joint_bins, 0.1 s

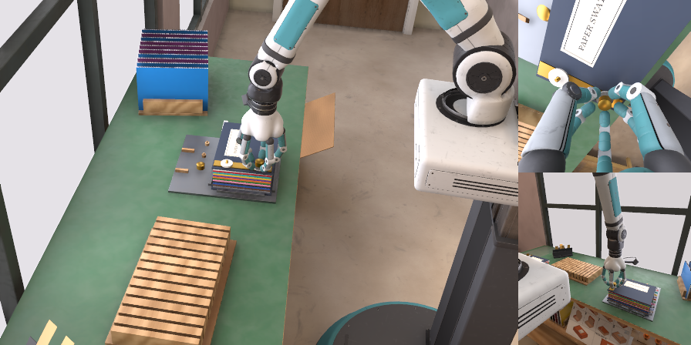R joints 4 38 119 0 23 -164, 505 -29 100, 0 0 -100, -94 35 0, 31, tips 0 -23 146, 22 -7 146, 14 19 147, -14 19 146, -22 -8 146. Torso joints 784. Base. Camera 323 1270 1076, 11 -78 -61, -98 -18 6

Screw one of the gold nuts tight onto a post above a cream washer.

128 128 128 128 128 128 50 128 128 128 128 128 128 128 128 128 128 128 128 128 128 128 128 128 128 128
